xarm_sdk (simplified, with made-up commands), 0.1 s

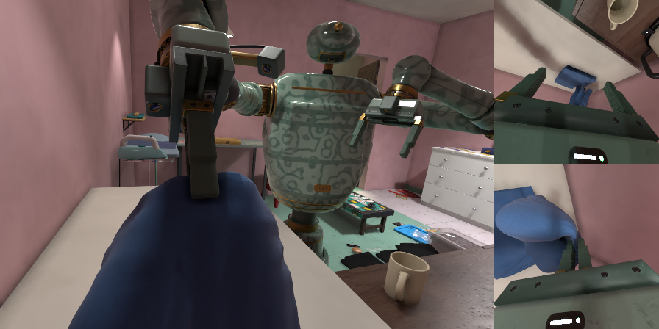R 755 -359 1160, 62 15 -77, 75 19 64, 7. L 383 21 1152, 27 -42 -86, 85 53 1, 110. Base. Camera 956 -344 1227, -97 10 -22, 8 99 7
right.set_servo_cartesian([755.5, -359.0, 1160.3, 140.4, 0.1, 104.0])
right.set_gripper_position(57)
left.set_servo_cartesian([383.0, 20.9, 1152.2, 179.7, 30.3, 122.1])
left.set_gripper_position(850)
base.move(0.0, 0.0, 0.0)

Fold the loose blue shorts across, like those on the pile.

right.set_servo_cartesian([755.4, -358.9, 1161.1, 140.2, 0.1, 103.9])
right.set_gripper_position(46)
left.set_servo_cartesian([382.7, 21.0, 1152.4, 179.6, 30.3, 122.1])
